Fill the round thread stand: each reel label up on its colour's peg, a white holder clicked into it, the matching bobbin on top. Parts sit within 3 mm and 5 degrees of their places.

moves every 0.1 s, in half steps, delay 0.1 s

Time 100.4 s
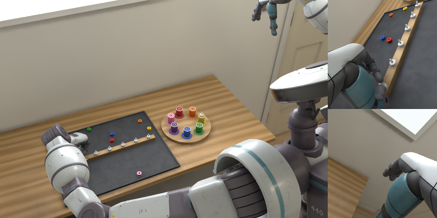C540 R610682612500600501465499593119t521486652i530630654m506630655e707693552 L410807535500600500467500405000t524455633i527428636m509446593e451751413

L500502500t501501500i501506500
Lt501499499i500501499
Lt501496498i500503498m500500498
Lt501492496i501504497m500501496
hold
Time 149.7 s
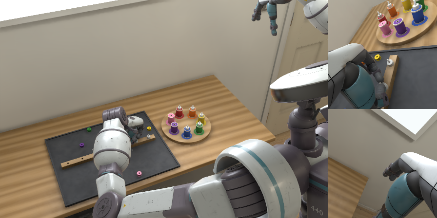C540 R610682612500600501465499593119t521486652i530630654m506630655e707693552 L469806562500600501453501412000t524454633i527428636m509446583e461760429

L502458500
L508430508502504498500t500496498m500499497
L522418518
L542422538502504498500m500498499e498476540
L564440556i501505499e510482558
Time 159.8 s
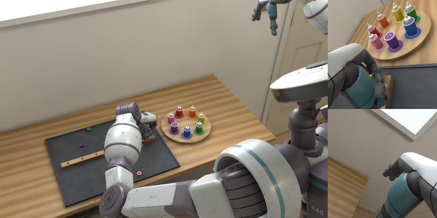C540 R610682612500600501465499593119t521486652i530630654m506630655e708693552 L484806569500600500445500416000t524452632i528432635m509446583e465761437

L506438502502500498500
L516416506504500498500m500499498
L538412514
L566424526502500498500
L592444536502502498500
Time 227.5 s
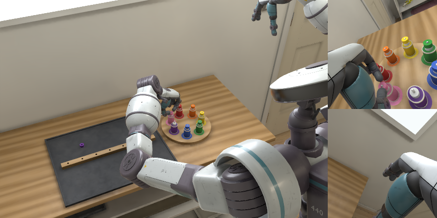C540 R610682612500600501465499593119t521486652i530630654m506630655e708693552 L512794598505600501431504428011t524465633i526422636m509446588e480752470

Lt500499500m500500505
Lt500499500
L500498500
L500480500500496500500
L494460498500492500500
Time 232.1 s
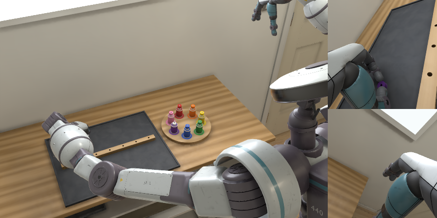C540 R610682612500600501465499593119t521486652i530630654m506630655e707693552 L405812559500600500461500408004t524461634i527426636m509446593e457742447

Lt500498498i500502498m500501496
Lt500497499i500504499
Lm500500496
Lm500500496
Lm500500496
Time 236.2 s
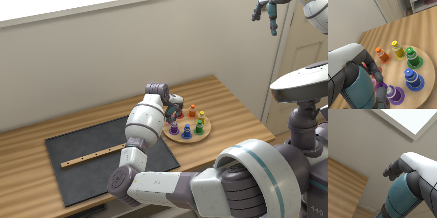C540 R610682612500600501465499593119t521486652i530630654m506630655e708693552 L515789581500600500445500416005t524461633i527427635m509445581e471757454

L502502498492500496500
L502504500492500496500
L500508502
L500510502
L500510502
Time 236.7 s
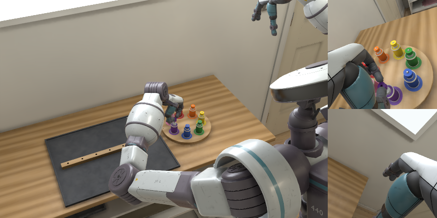C540 R610682612500600501465499593119t521486652i530630654m506630655e708693552 L515791581502600496445498417005t524461633i527427635m509445581e472757455

L500508502
L500510500
L500512500
L500512500
L500510500
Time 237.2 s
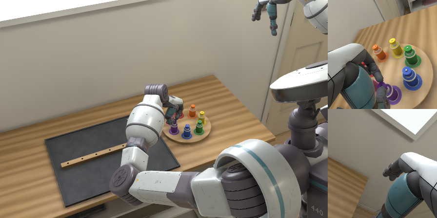C540 R610682612500600501465499593119t521486652i530630654m506630655e708693552 L515793581502600496445498417005t524461633i527427635m509445581e472758455

hold
L500504500
hold
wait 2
Li501502499
Lt500499500i500501500
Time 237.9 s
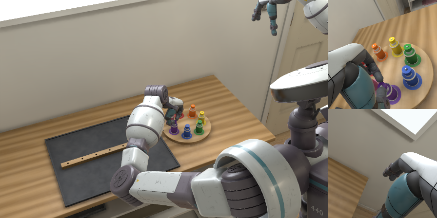C540 R610682612500600501465499593119t521486652i530630654m506630655e708693552 L515794581502600496445498417005t524461633i527427635m509445581e472758455

Lt500501500i500499500
hold
Lt500502500i500498500
Lt500504500i499494500m500500504
Li499493500m500500507
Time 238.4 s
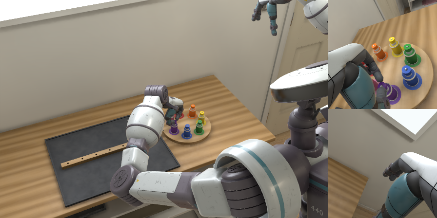C540 R610682612500600501465499593119t521486652i530630654m506630655e708693552 L515794581502600496445498417007t524463633i527425635m509445581e472758455

Lt500501500i499495500m500500508
L500496500m499500507
L500482498502492500500
L500462498502484502500m500500503
L498440498502482502500
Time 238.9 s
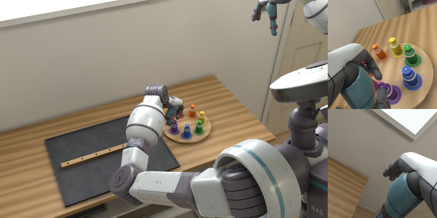C540 R610682613500600501465499593119t521486652i530630654m506630655e708693552 L515792581502600497448498415012t524464633i526419635m508446592e471757454

L496422496502482502500t500502501i500498500m500500501
L486414486502480502500t500505501i499495500
L476414474502480502500t500509502i499492500
L464430462502480502500t500510501i499490501
L458450456502480502500t497511506i498489506e462482460
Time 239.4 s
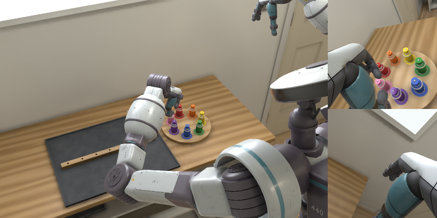C540 R610682613500600501465499593119t521486652i530630654m506630655e708693552 L512772577501600499463499407022t524471634i525413635m508446593e465752451

L462472460502480502500t497509509i498491509
L472482470502482500500t499506507
L486492486500490500500t498502503i499498503
Lt498500501
Lt499500500
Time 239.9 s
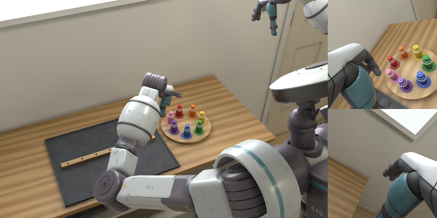C540 R610682612500600501465499593119t521486652i530630654m506630655e707693552 L504766570500600501477501403038t521482643i523402645m508446593e460751444

L502502500t502501500
hold
hold
hold
hold
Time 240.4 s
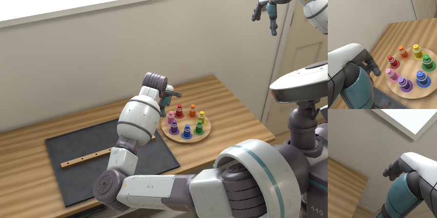C540 R610682612500600501465499593119t521486652i530630654m506630655e707693552 L505766570500600500476500403038t522483643i522402645m508446593e461751444

hold
hold
hold
hold
hold
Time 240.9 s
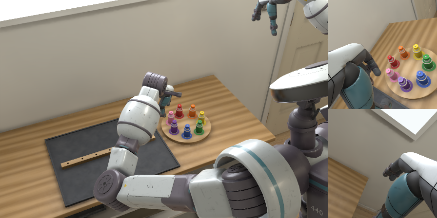C540 R610682612500600501465499593119t521486652i530630654m506630655e707693552 L505766570500600500476500403038t522483643i522402645m508446593e461751444

hold
hold
hold
hold
hold
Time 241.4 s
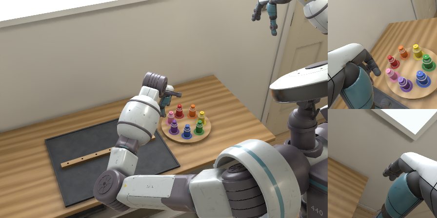C540 R610682612500600501465499593119t521486652i530630654m506630655e707693552 L505766570500600500476500403038t522483643i522402645m508446593e461751444

done
